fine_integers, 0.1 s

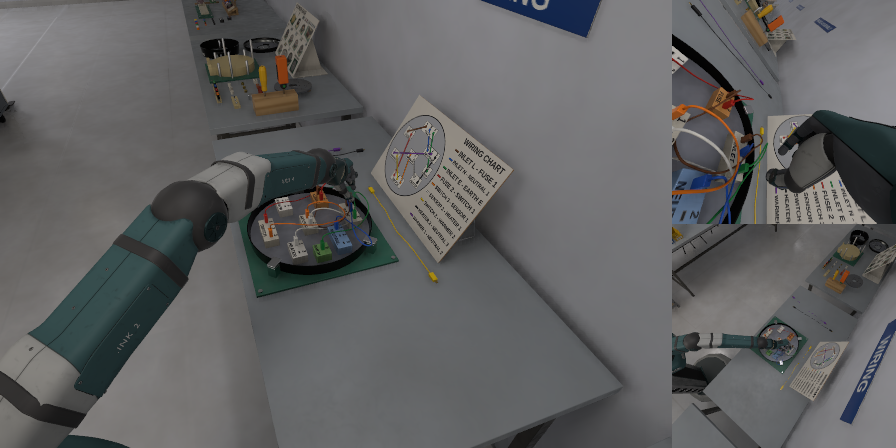R 797 -375 147, 17 -37 -91, 97 -11 22, 14, tips 15 26 124, 15 67 126, 7 43 74. Base. Camera -70 -353 766, 76 2 -65, 2 -100 0
79689,-37477,14719,20781,17757,-1613,1409,1512,2628,12426,1532,6750,12569,670,4324,7372,0,0,0

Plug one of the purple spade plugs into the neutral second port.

79533,-38013,14982,21721,17051,-823,1379,1471,2673,12467,1510,6670,12555,663,4323,7382,-9,0,-5
